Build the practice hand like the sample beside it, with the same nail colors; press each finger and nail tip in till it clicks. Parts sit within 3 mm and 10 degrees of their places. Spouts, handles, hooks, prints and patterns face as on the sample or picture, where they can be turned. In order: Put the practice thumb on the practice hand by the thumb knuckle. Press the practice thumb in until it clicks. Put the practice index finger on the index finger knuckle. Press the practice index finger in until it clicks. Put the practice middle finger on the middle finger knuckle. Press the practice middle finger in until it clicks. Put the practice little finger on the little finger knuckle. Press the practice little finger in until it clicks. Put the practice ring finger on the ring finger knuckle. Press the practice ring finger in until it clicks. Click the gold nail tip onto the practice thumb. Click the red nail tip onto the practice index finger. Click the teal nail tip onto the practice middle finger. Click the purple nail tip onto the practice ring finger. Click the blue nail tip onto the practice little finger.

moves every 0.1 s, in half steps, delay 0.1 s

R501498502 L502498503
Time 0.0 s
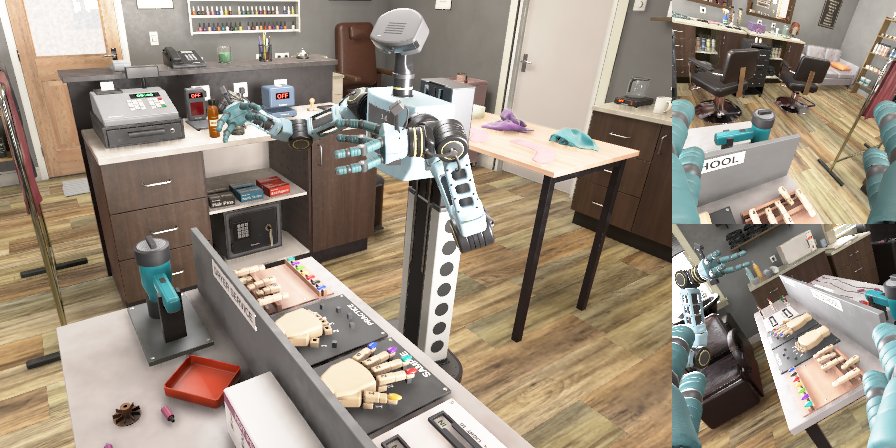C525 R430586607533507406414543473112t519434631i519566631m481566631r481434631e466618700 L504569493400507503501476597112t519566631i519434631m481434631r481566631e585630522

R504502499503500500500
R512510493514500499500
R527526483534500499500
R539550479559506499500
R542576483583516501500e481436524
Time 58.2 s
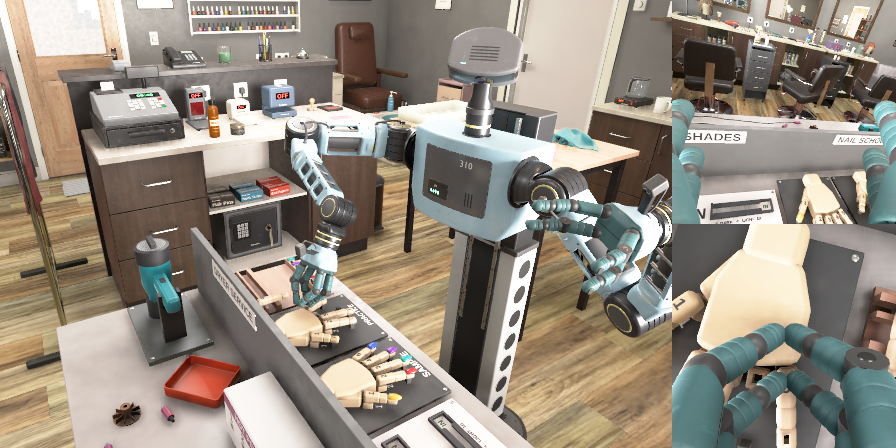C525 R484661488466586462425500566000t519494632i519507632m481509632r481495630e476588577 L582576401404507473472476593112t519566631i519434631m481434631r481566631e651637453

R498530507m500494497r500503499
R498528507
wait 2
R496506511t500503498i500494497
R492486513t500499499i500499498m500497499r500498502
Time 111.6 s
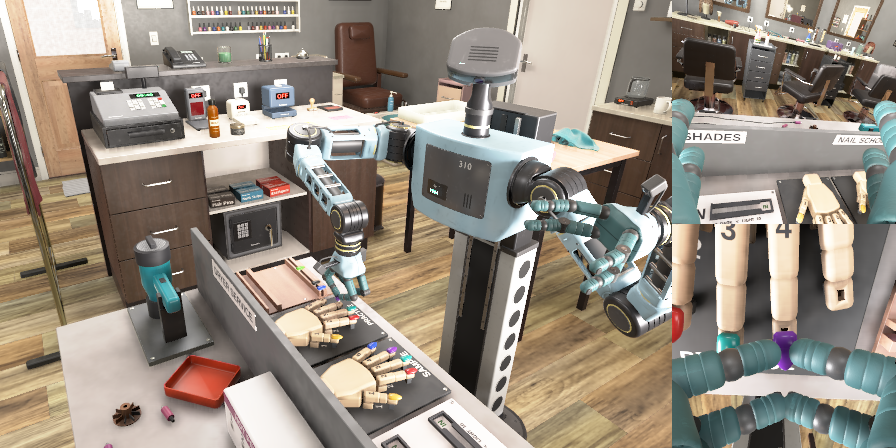C525 R508667500498600503439496579004t519491609i519511610m481506608r481495607e479589565 L581577401404507473472476593112t519566631i519434631m481434631r481566631e651637453

R502518503504500505500
R502520503
R500524503
R500526503502500499500
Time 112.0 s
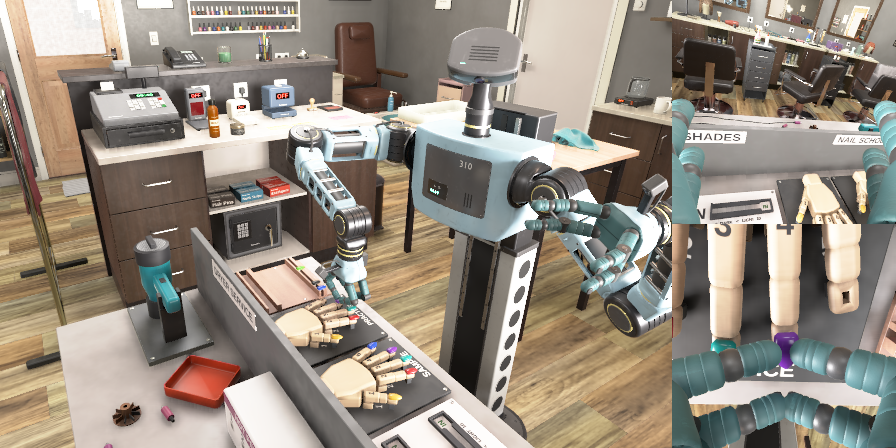C525 R508669500495600505439493579004t519491608i519511609m481506608r481495607e480590563 L582576401404507473472476593112t519566631i519434631m481434631r481566631e651637453

R497528502
R498528504t500505498i500491495m500494496r500506496
R498528504t500502500i500494498m500497498r500502498
Rt500502502i500494500m500498499r500502499
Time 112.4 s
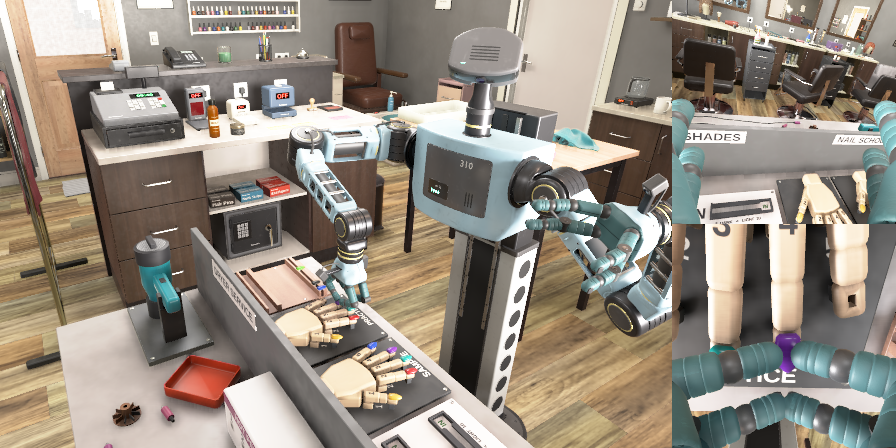C525 R508671499494600505439493579004t519492606i519512607m481506608r481495608e480591562 L582576401404507473472476593112t519566631i519434631m481434631r481566631e651637453

hold
R498522504
R498508504
R498496504
R498494504
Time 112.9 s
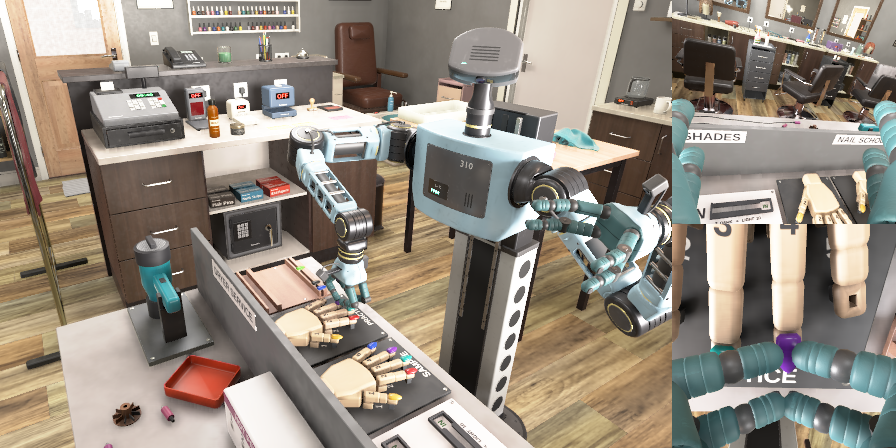C525 R508670499494600505439493579004t519492606i519512607m481506608r481494608e480591562 L582577401404507473472476593112t519566631i519434631m481434631r481566631e651637453

R498496504
hold
hold
hold
Ri500496497m500498499r500502499
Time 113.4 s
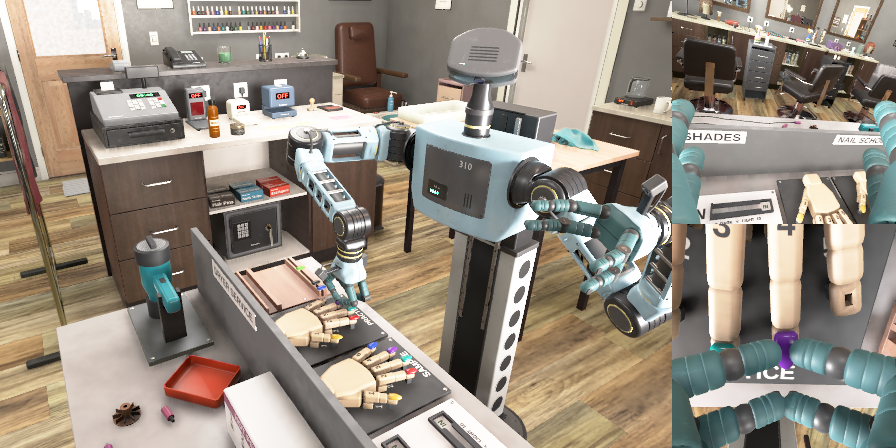C525 R508670500495600506439493579004t519491609i519511610m481506608r481494608e480591563 L581577401404507473472476593112t519566631i519434631m481434631r481566631e651637452

Rt500501500i500499499m500499500r500501500
Rt500499500i500501500m500501500r500499500
Rt500497500i500503500m500503500r500497500
Rt500494500i500506500m500505499r500495499
Rt500494500i500506500m500507500r500493500
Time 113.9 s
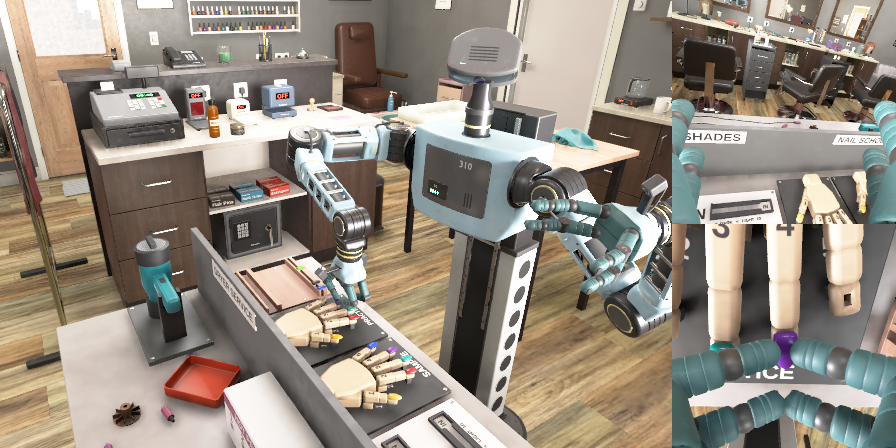C525 R508670500495600506439493579005t519490609i519512610m481508609r481493609e480591563 L581577401404507473472476593112t519566631i519434631m481434631r481566631e651637452

Ri500503499
Rt500499500i500500499
hold
Ri500499500
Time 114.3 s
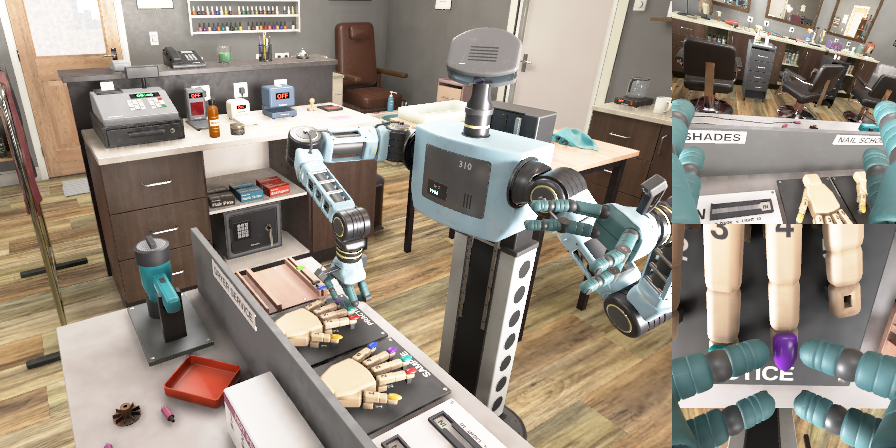C525 R508670500495600506439492579015t519485609i519516609m481514609r481486609e480591562 L581577401404507473472476593112t519566631i519434631m481434631r481566631e651637452

R500498503i500499500
R500488503
R499478506
R492466519e494478522
R480460537497502500500e489474543
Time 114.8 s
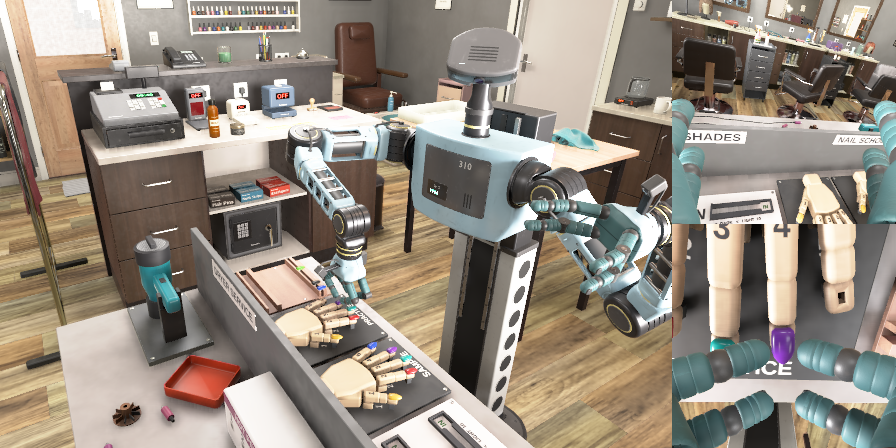C525 R507667500495600506439493579014t519485609i519515609m481515609r481486609e479590563 L581577401404507473472476593112t519566631i519434631m481434631r481566631e651637453

R465466563495508496500e480478584
R452482583494512495500e479490610
R450502587492514493500
R456520578494512495500
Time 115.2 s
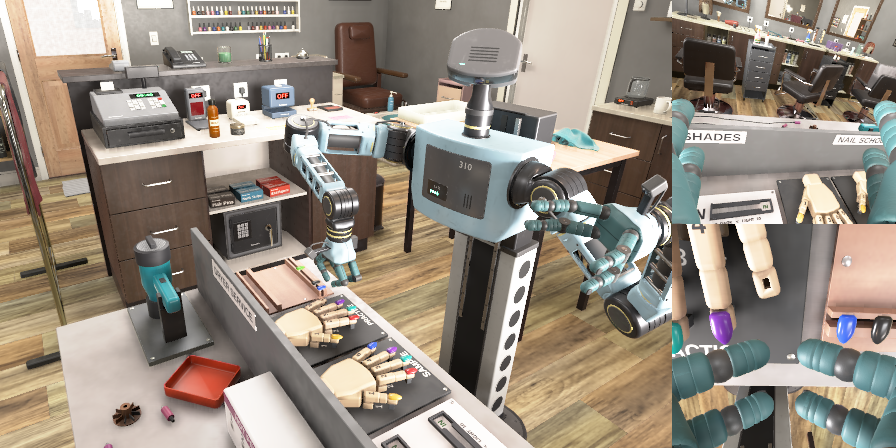C525 R501662511498600502443497582014t519485609i519515609m481515609r481486609e477586576 L581577401404507473472476593112t519566631i519434631m481434631r481566631e651637452

R471530554498508497500
R484532532
R494522515
R496510505500500500500
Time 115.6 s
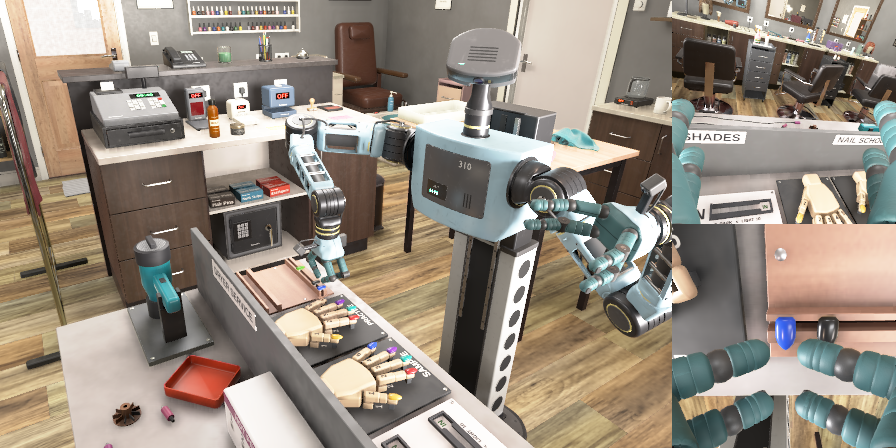C525 R496667520500600500447500584014t519485609i519515609m481515609r481486609e476589589 L581577401404507473472476593112t519566631i519434631m481434631r481566631e651637452

R500502503
hold
hold
R501508502
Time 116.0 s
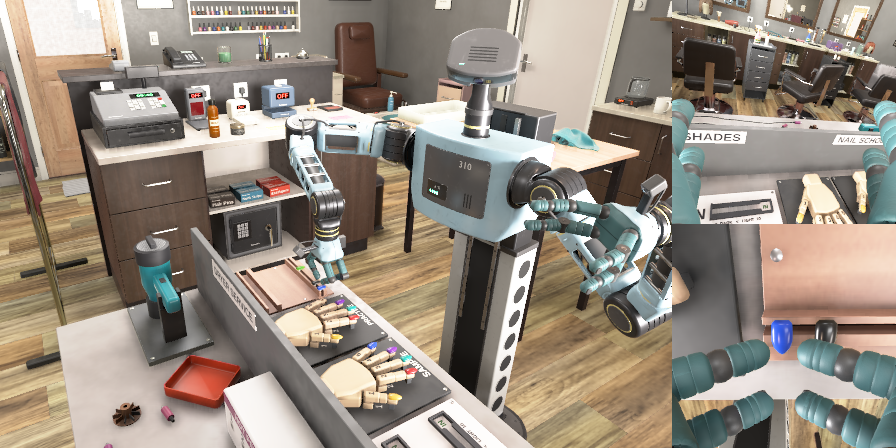C525 R496668520500600500446500584014t519485609i519515609m481515609r481486609e476589590 L581577401404507473472476593112t519566631i519434631m481434631r481566631e651637452

R500516500
R500520500
R501518502
R501516502
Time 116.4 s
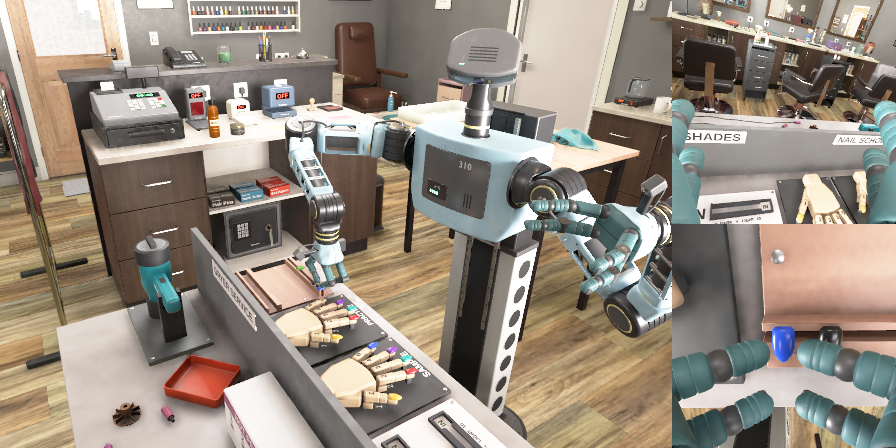C525 R496671520500600501446500584014t519485609i519515609m481515609r481486609e476590589 L581577401404507473472476593112t519566631i519434631m481434631r481566631e651637452

R501512502
hold
hold
hold
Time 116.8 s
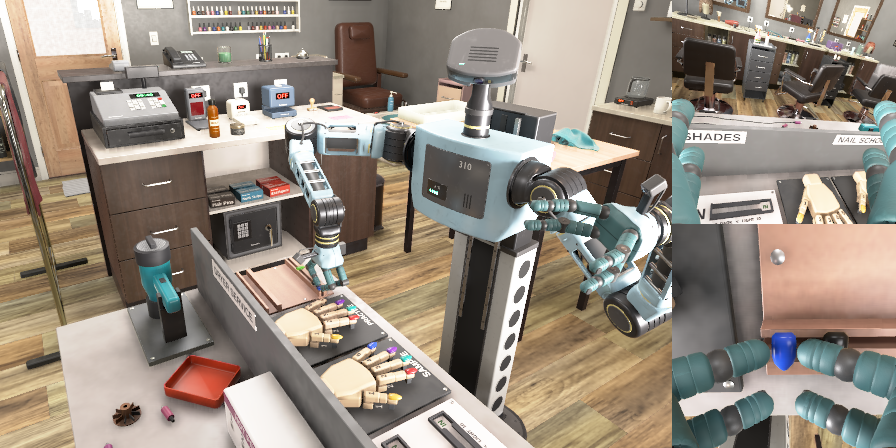C525 R496673520500600500446500584014t519485609i519515609m481515609r481486609e476591589 L581577401404507473472476593112t519566631i519434631m481434631r481566631e651637452

R500500503t500505500i500495500m500495500r500505500
hold
Rt500505500i500495500m500495500
Rt500505500i500495500m500495500r500505500
Rt500499500i500501500m500495500r500505500
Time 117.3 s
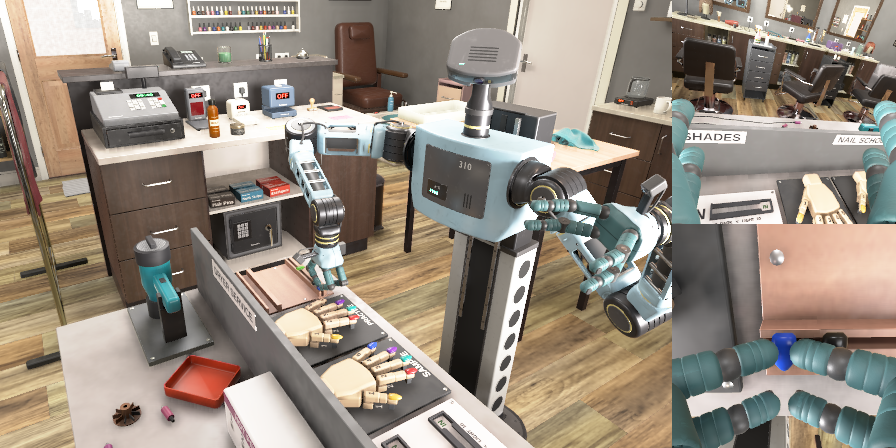C525 R496673520500600500446500584005t519490609i519511609m481510609r481490609e476591589 L581577401404507473472476593112t519566631i519434631m481434631r481566631e651637452

Ri500501500m500495500r500505500
Rt500502499i500497498m500499499r500501499
Rt500504498i500495497m500498497r500502497
Ri500495498
hold
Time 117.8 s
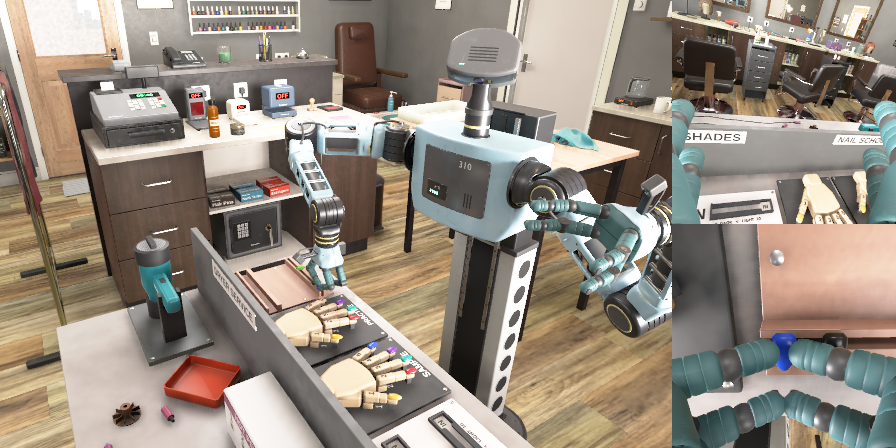C525 R496673520500600500446500584004t519490609i519511609m481507608r481493608e476591589 L581577401404507473472476593112t519566631i519434631m481434631r481566631e651637452

R501500502t500504498i500495497m500497498r500502498
R501492502i500494497m500497498r500503498
R501482502
R500464500500498500500t500505497i500492495m500496497r500504497
R501448494500492500500
